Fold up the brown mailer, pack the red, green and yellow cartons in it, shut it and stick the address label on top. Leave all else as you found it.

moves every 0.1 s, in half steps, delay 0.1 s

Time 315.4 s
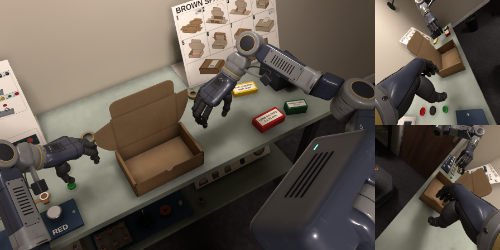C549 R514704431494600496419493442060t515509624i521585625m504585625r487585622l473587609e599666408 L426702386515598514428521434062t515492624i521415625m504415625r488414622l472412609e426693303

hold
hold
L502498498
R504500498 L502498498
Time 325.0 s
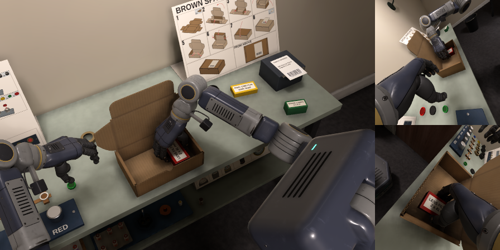C549 R485734422515598509416518449048t515515625i521578625m504579626r488578622l472576609e564697400 L426701385515598514428521434062t515492624i521415625m504415625r488414622l472412609e426693303

hold
R502500500500500500500
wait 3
R502498500
hold
hold
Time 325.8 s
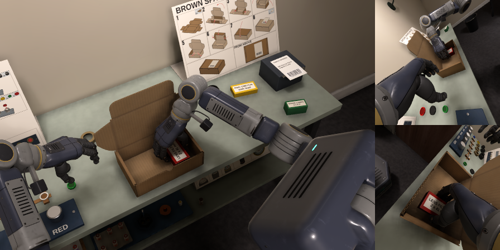C549 R485733422515598509416518449048t515515625i521578625m504579626r488578622l472576609e564697400 L426701385515598514428521434062t515492624i521415625m504415625r488414622l472412609e426693303

hold
Rl501500500
R502500498t500507499i500496499m500498499r500499500
R502502498t500499500i500501500m500501500r500501500l499500500
R504504498500500498500t500498500i500502500m500502500r500502500l499502500
Rt500498500i500503500m500503500r500503500l499503500
Rt500497500i500504500m500504500r500504500l500504500
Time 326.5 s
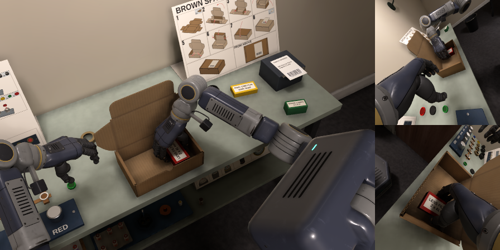C549 R485734422515598509416518449052t515513625i521579625m504580625r488579622l472577609e564697400 L426701385515598514428521434062t515492624i521415625m504415625r488414622l472412609e426693303

Ri500504500l500503500
Ri500505501m500504501
R502502498
Ri501506501m500504501
